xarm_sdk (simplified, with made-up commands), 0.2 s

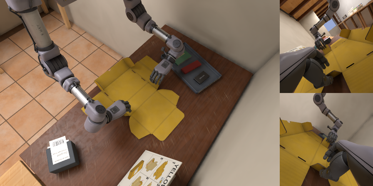R 410 -137 860, 1 38 -93, 2 93 38, 31, tips 15 23 125, 22 69 126, 5 69 125, -13 70 121, -33 70 109. L 404 143 859, 2 -37 -93, -4 93 -37, 31, tips 15 -23 124, 22 -69 125, 5 -69 125, -13 -70 121, -33 -71 110. Base. Camera 730 -385 1769, -31 38 -87, 72 69 5
right.set_servo_cartesian([409.5, -136.9, 860.2, 157.9, 0.2, 179.0])
right.set_gripper_position(279)
right.move_thumb(15.0, 22.7, 124.5)
right.move_index(22.4, 69.0, 125.6)
right.move_middle(5.0, 69.5, 125.3)
right.move_ring(-12.8, 69.6, 121.3)
right.move_little(-32.9, 70.0, 109.2)
left.set_servo_cartesian([404.5, 143.3, 858.7, -158.1, 0.0, -177.3])
left.set_gripper_position(275)
left.move_thumb(15.0, -23.3, 124.3)
left.move_index(22.5, -69.5, 125.2)
left.move_middle(5.0, -69.3, 125.2)
left.move_ring(-12.8, -69.8, 121.4)
left.move_little(-33.0, -70.6, 109.6)
base.move(0.0, 0.0, 0.0)

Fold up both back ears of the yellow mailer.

right.set_servo_cartesian([409.3, -96.2, 874.7, 154.0, 0.4, 178.9])
right.set_gripper_position(268)
right.move_thumb(15.1, 24.9, 124.4)
right.move_index(22.5, 69.1, 125.6)
right.move_middle(5.0, 69.8, 125.2)
right.move_ring(-13.0, 69.6, 121.2)
right.move_little(-32.5, 70.1, 109.1)
left.set_servo_cartesian([405.4, 103.3, 872.2, -153.9, -0.1, -177.3])
left.set_gripper_position(266)
left.move_thumb(15.0, -24.3, 124.3)
left.move_index(22.4, -69.8, 125.2)
left.move_middle(5.0, -69.4, 124.8)
left.move_ring(-12.9, -69.1, 121.4)
left.move_little(-33.0, -70.7, 109.7)
